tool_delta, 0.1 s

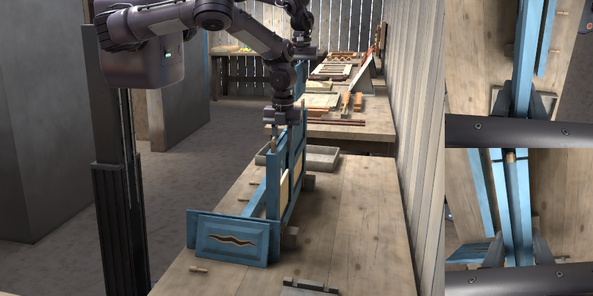R 173 395 1260, 0 100 1, 95 0 -31, 32. L 284 244 1598, 0 100 0, -95 0 31, 18. Base. Camera 692, -1 30 95, 100 3 0

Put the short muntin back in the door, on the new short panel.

R500499524500500500468 L499500499500500500482 B500500500
